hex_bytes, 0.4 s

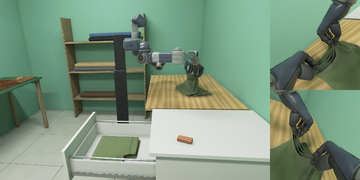R 536 393 1597, -6 100 6, 75 0 66, 0, tips 16 38 124, 21 53 126, 4 53 125, -13 47 122, -27 49 109. L 504 392 1720, -2 100 -8, -97 0 23, 0, tips 15 -41 124, 22 -55 127, 4 -54 124, -13 -48 121, -28 -50 110. Base. Camera 747, -1 30 95, 100 4 0

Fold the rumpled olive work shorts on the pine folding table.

70998C8F985E83988CFFF8008008008008008008008008008008008008008008007186478DD795830890FFF800800800800800800800800800800800800800800800800800800
